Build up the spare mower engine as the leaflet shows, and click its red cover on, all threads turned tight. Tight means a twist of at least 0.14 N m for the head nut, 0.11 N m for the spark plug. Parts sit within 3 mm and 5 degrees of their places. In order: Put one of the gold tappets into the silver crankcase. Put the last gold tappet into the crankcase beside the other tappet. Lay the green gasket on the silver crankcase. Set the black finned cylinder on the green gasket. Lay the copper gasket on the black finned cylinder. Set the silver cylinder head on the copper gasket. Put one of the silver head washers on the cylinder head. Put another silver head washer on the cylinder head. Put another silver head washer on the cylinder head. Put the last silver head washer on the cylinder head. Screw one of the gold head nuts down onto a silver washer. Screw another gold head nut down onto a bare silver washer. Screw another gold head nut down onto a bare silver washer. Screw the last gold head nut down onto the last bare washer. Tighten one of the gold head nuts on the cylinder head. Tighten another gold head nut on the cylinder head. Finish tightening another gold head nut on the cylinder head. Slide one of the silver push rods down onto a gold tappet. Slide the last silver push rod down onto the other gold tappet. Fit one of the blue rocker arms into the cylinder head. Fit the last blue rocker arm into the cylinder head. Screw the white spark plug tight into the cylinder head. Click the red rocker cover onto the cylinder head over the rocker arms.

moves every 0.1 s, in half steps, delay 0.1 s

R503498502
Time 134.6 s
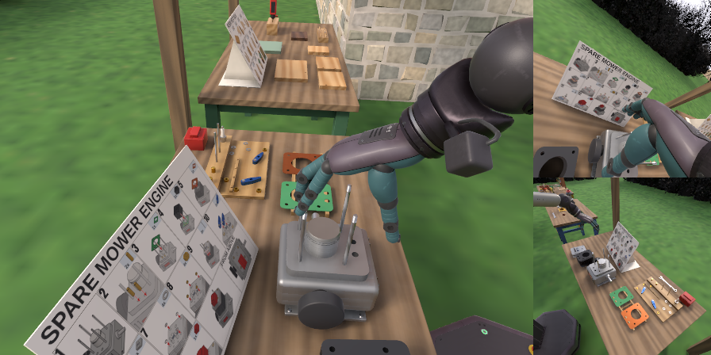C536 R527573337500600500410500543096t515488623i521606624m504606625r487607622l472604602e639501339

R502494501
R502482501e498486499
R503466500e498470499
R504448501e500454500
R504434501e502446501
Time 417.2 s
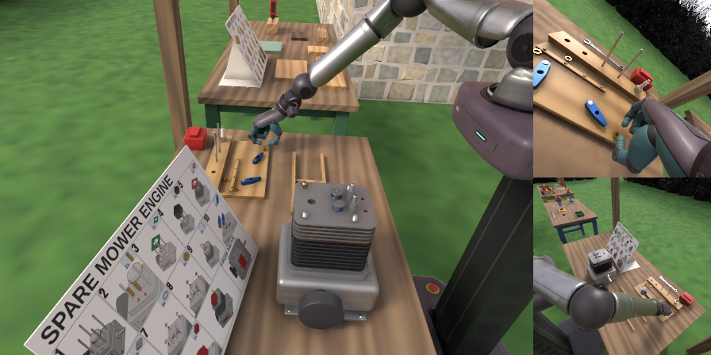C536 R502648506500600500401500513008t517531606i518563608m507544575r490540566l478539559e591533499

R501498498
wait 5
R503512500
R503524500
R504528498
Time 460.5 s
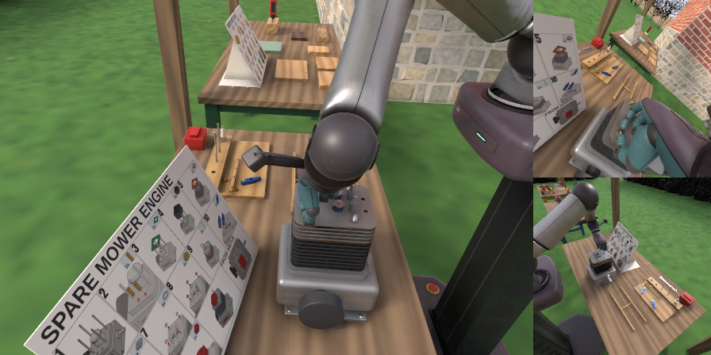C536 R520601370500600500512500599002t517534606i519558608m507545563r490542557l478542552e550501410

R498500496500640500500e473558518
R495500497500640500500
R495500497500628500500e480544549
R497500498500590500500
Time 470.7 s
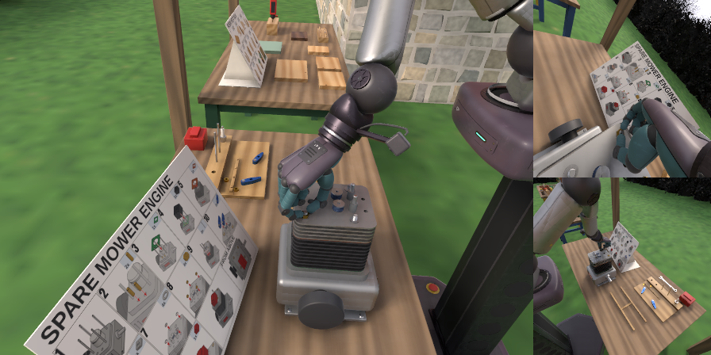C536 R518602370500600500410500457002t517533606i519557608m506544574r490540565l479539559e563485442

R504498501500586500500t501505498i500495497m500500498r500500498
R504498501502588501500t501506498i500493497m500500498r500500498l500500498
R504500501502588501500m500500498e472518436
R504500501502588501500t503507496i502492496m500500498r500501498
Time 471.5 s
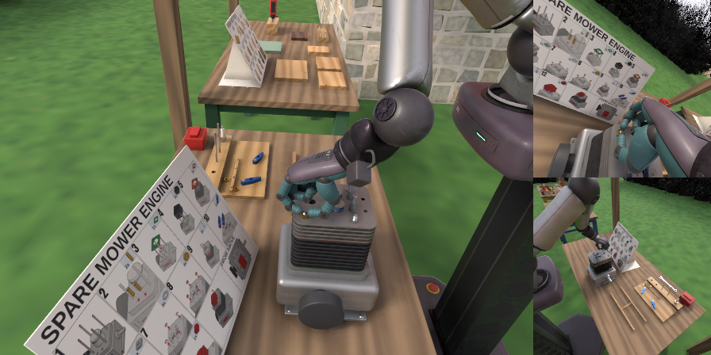C536 R519601370500600499412500548001t516534606i520557608m507544570r490541562l478540556e555491426

R506500499501582498500
R506500499501560498500t503511494i501489494m500500499r499500499l500501499
R506500499502536501500
Rt504512494i502488493m500500499r500500499
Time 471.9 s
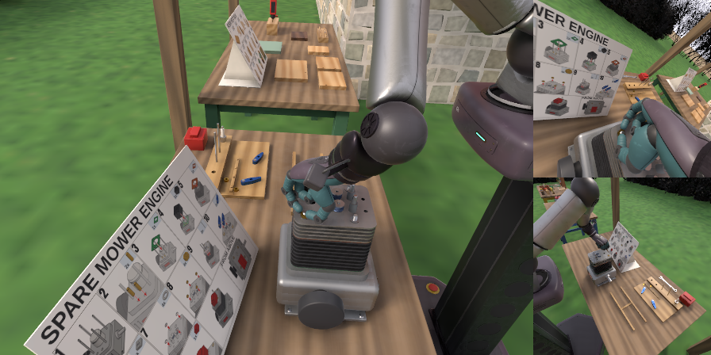C536 R519601370500600500438500579001t516534606i519558608m507544569r490541561l478540555e552495418

R504500501500506500500
Rt504513493i502487492m500500499r500500499l501500499
Ri498486491m500500499
Rt504514492
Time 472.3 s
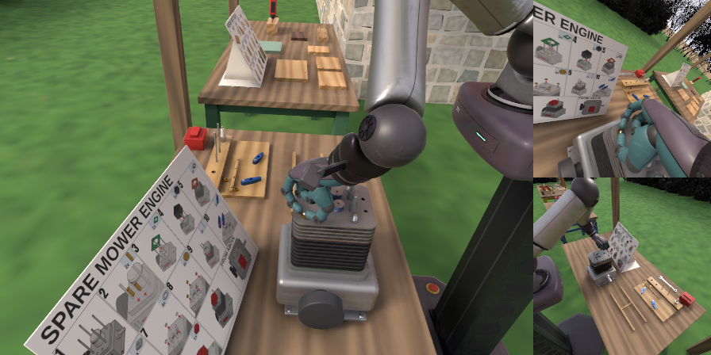C536 R519601370500600500442500581001t516535606i519558608m507544568r490541560l478541554e552495417

R504500501
Rt504515491i503484490m500501499r500501499l500500499
hold
Rt503516491i502483489m500500499r500501499
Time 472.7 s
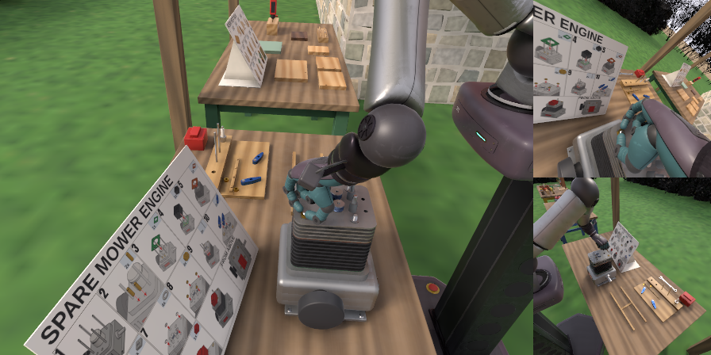C536 R519601370500600500442500581001t517535607i519558608m507544567r490542559l478541554e552495417

Rt504517490i504483489m500500499r500500499
hold
Rt504518489i503482487m500500499r500500499l500501499
R504500501500504500500
R504500501500526500500t505519488i505481486m500500499e490518490
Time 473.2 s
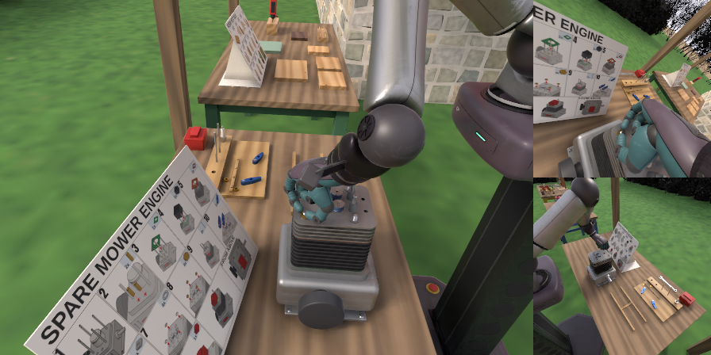C536 R519601370500600500442500581001t516535607i518558608m507544565r490542558l478541553e552495417

R504500498500548500500
R504500498500548500500t504520487i504480485r500501499
hold
Rt505521487i505479485m500501499l500500499
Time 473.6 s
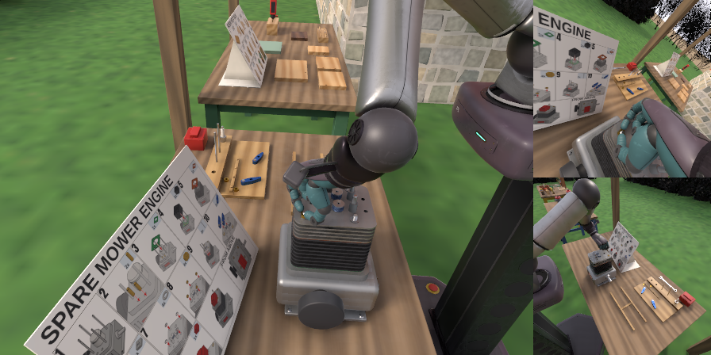C536 R519601370500600500454500589001t516535607i518558608m507544564r490542558l478541552e550498415

Rt506522486i505478484r500500499
hold
hold
hold
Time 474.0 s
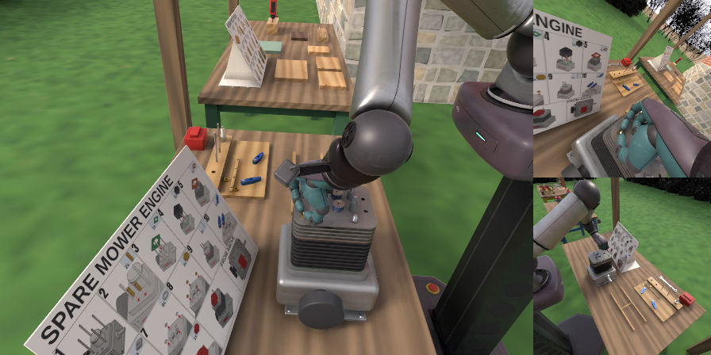C536 R519601370500600500462500593002t516535607i519558609m507545564r490543556l478541551e550499415

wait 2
R506502499500528500500
R504502498500550500500
R504502498500550500500
R504500498498534499500
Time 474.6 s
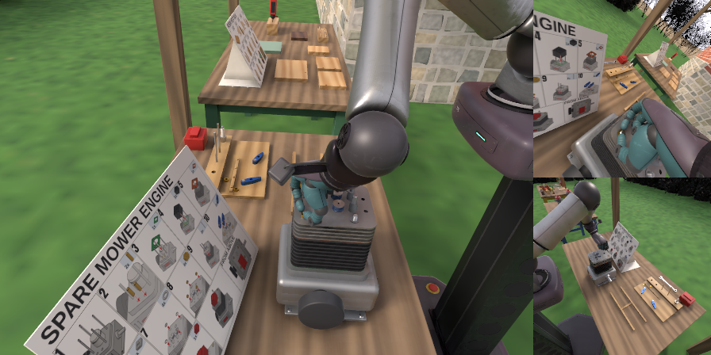C536 R519601370500600500472499596002t516535607i519558609m507545564r490543556l478541551e550500413

hold
hold
R506502499500502500500
hold
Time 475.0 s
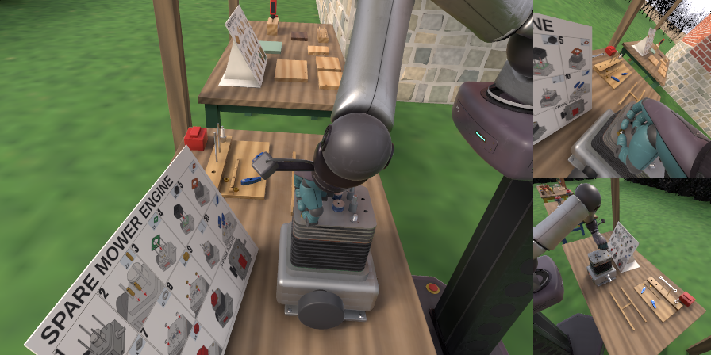C536 R519601370500600500486500599002t516535607i519558609m507545564r490543556l478541551e549502413

hold
hold
hold
hold
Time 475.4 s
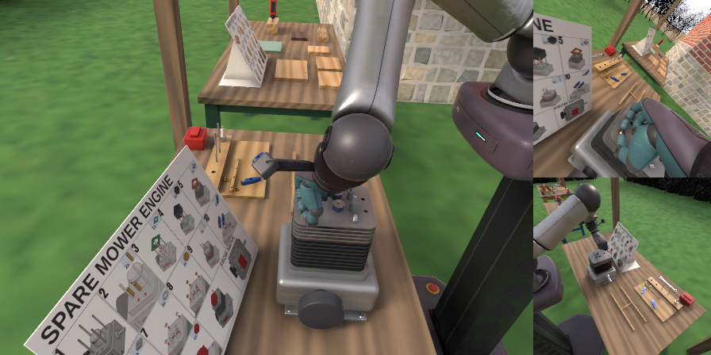C536 R519601370500600500486500599002t516535607i519558609m507545564r490543556l478541551e549502412

Rt503512494i502488493
Rt499500500i500499500
Rt500498500i500502500
Rt500496500i500504500
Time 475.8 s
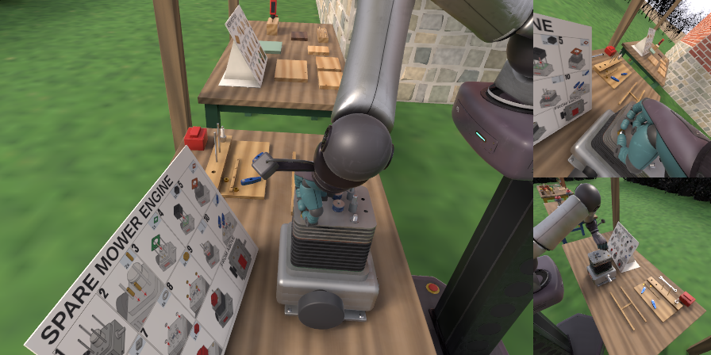C536 R519601370500600500486500599002t516535607i518558609m507545564r490543556l478541551e549502412

R503500500
Rt500498500
hold
Ri500501500m500499503r500499502l500500501
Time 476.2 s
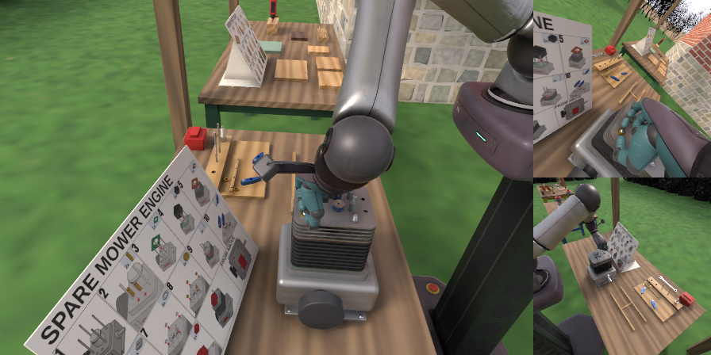C536 R519602369500600500486500599007t516531607i518562609m507545564r490543556l478541551e549502412

Rt501500500m500498506r500498504l501499504
Ri500500499m500498507l500499503
Rm500500506r500497504l501498505
Rm500500505r500499505l500500503
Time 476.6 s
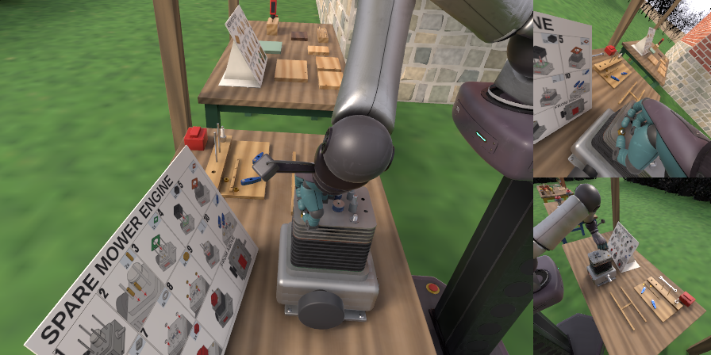C536 R519602369500600500486500599006t517531607i518562608m507543570r490541560l478540554e549502412

hold
R503490502r500501503l500500502
R503482502
R502468501r500500501
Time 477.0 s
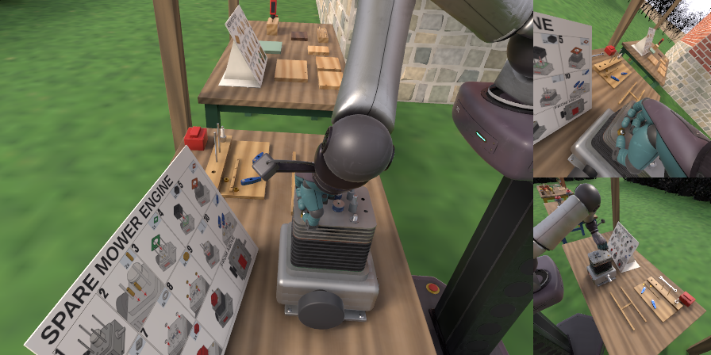C536 R519601369500600500486500599006t517531607i518562608m507543574r490540565l478540557e549502412

R502456501r500500501l501500501
R502450501
R503450502
R503464502l500499501
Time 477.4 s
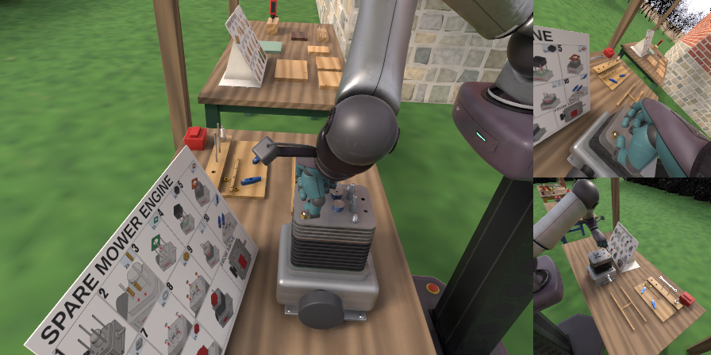C536 R519595369500600500486500599006t517531607i518562608m507543574r490540566l479540559e550498413

hold
hold
hold
hold
B501503500
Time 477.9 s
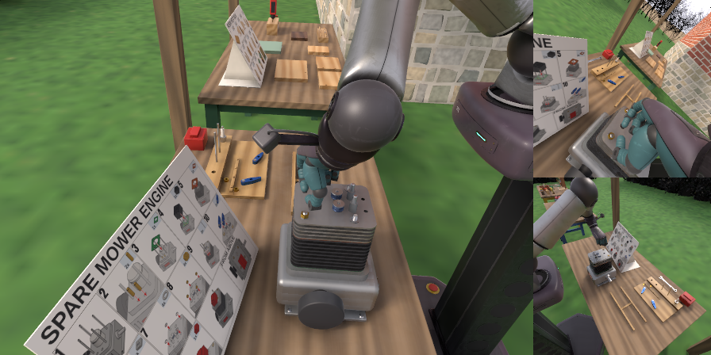C536 R519591369500600500486500599006t517531607i518562608m507543574r490540566l479539560e552496414

B501512500
B502525500
B503538500
B504549501
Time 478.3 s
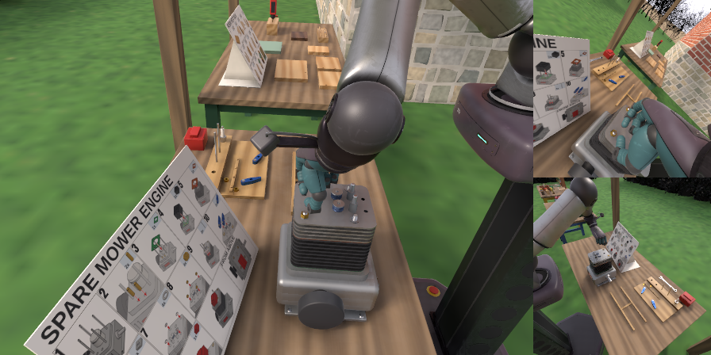C536 R519591365500600500486500599006t517531607i518562608m507543574r490540566l479539560e551496409

B504556501
B504560501
B504561500
B504559500
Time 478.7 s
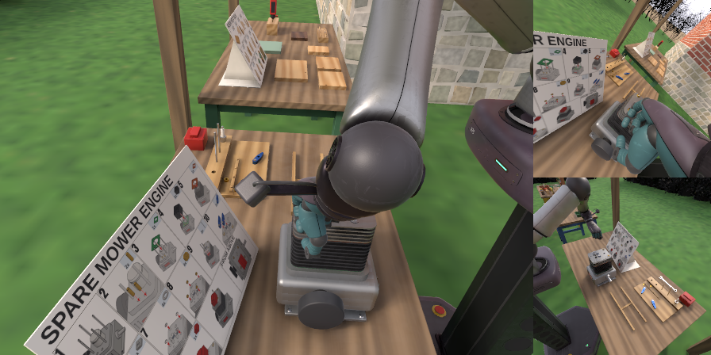C536 R516591342500600500486500599006t517531607i518562608m507543574r490540566l479539560e548496387

B504554500
B504546501
B503536501
B502523500
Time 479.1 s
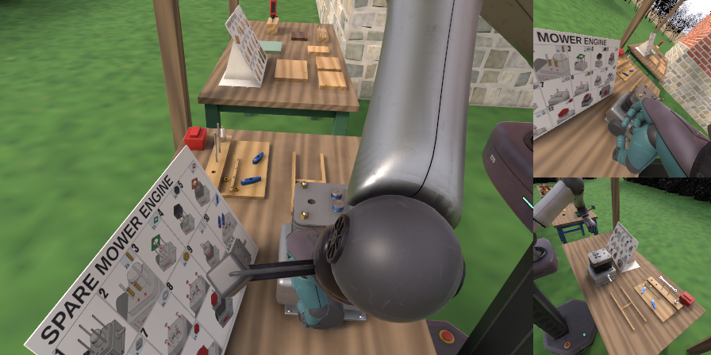C536 R513591321500600501486500599006t517531607i518562608m507543574r490540566l479539560e545496364

B500510500
hold
R502498504
hold
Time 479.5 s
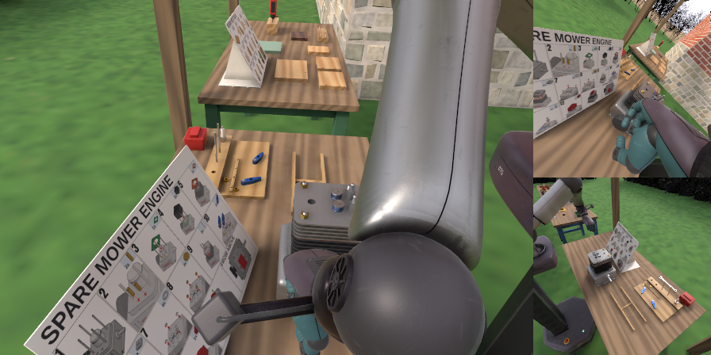C536 R512591313500600500486500599006t517531607i518562608m507543574r490540566l479539560e544496358

hold
hold
hold
hold
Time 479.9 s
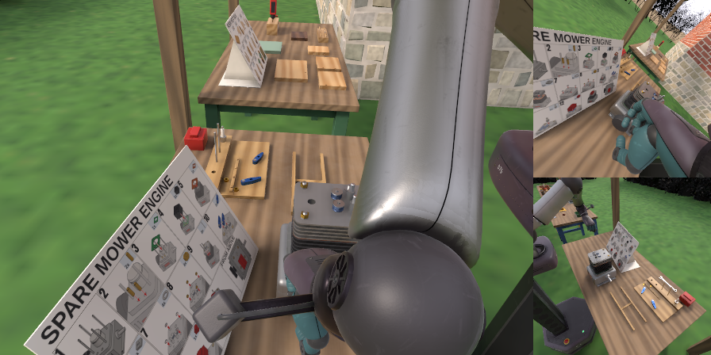C536 R512591312500600500486500599006t517531607i518562608m507543574r490540566l479539560e544496357

R497496529t500499500i499501500
R490494559500502500500
R483498598500504500500
R478506622500506500500
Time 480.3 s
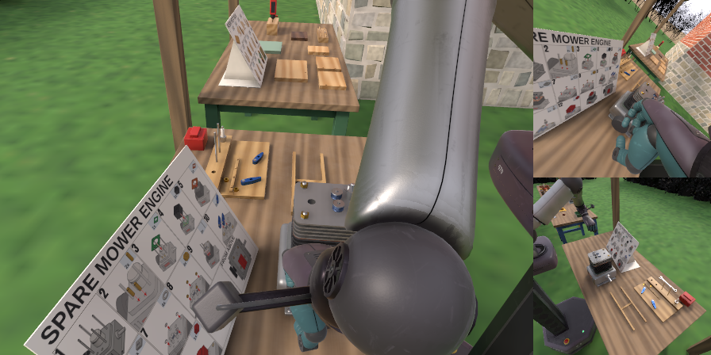C536 R511591316500600500486500599007t517531606i518563608m507543574r490540566l479539560e545495360

R474514638500506500500
R473518642500506500500
R472520644500506500500
R472522644500506500500
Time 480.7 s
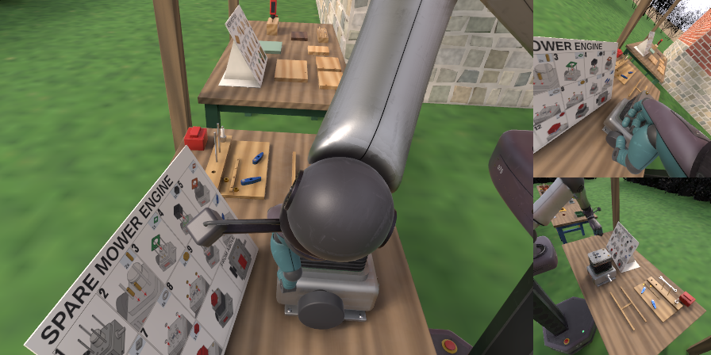C536 R507593336500600500489500599007t517531607i518563608m507543574r490540566l479539560e547492373

R472522644
R473520647500506500500
R474520645500506500500
R473520647500506500500e523508575
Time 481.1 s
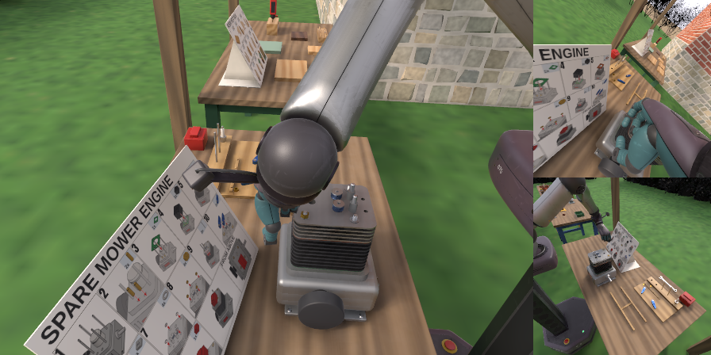C536 R502597358500600500492500600007t517531607i518563608m507543574r490540566l479539560e551491385

R474520645500506503500
R471520646500506503500
R472520644500506503500
R472522644500506500500
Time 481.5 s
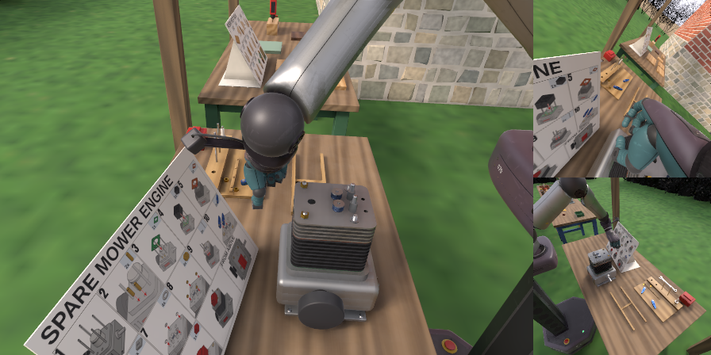C536 R498600379500600500495500600007t517531607i518563608m507543574r490540566l479539560e554492396

R472522644500506500500
R472520644500506500500
R474520645502506501500
R474520645502506501500
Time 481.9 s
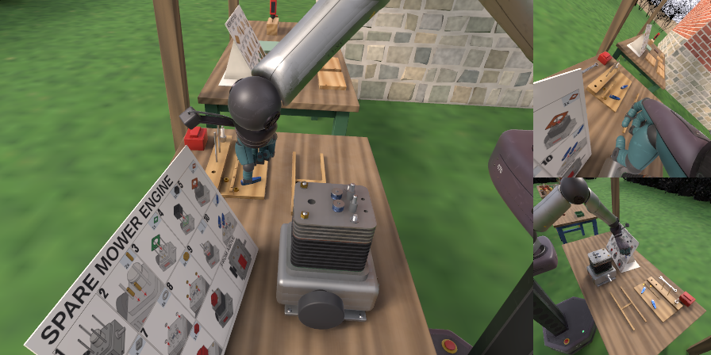C536 R492604405500600499499501600007t517531607i518563608m507543574r490540566l479539560e557495405

R473520642502506501500
R473520642
R473524642500506500500
R474534638
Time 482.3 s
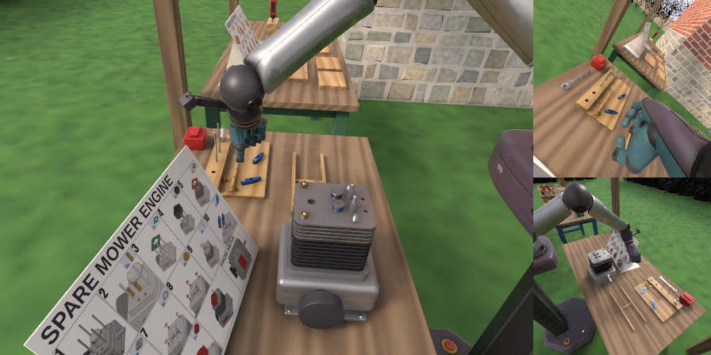C536 R488607428500600500502500600007t517531607i518563608m507543574r490540566l479539560e559501413

R479562617
R484590589500504503500
R490618552
R496634524
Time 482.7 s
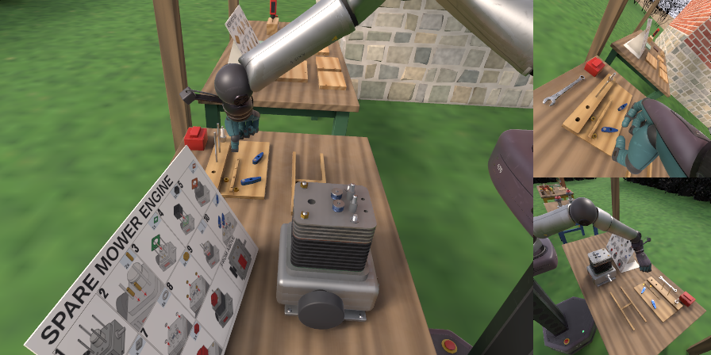C536 R483616448501600499505501600007t517531607i518563608m507543574r490540566l479539560e557513419

R499638504502500501500
R501630498
R504606498
R504578498
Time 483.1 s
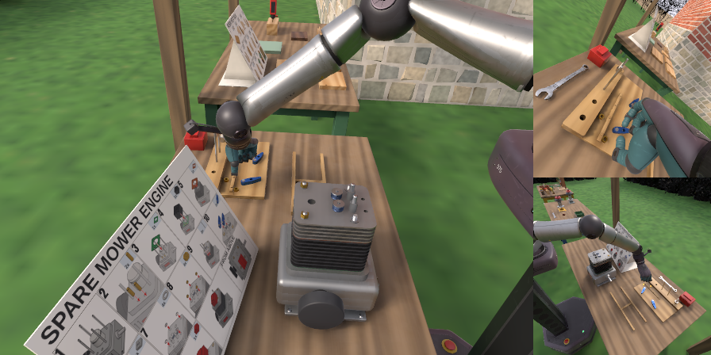C536 R483635451500600499505501600007t517531607i518563608m507543574r490540566l479539560e552529419

R503546500
hold
R501506498
hold
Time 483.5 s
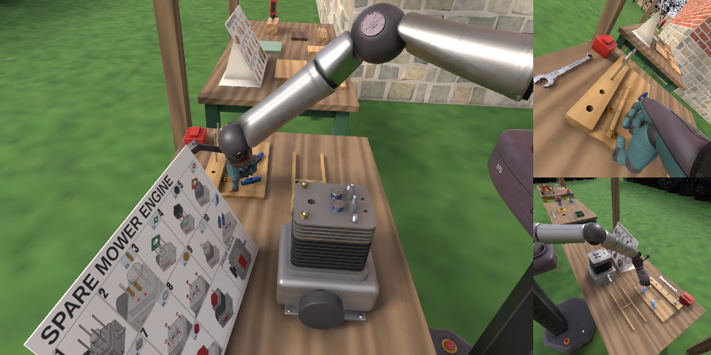C536 R483648451500600500505500600007t517531607i518563608m507543574r490540566l479539560e551537417

hold
hold
hold
R502498497
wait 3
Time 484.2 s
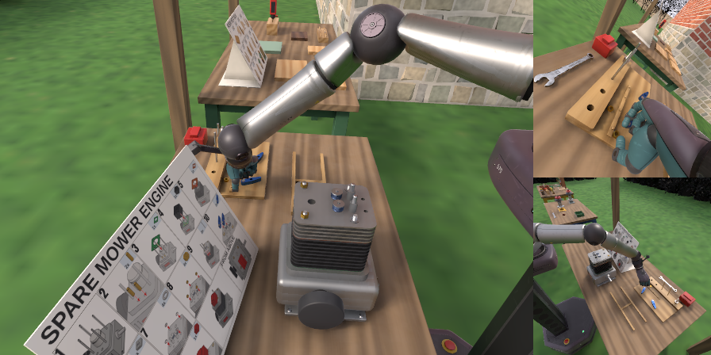C536 R483648451500600500505500600007t517531607i518563608m507543574r490540566l479539560e551537417

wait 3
R501510498
R503522500
R503528500
R503524500
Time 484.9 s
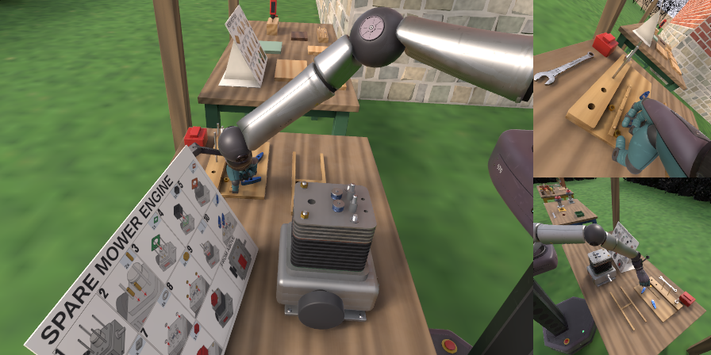C536 R483649451500600500505500600007t517531607i518563608m507543574r490540566l479539560e550538417

R501514498
hold
hold
hold
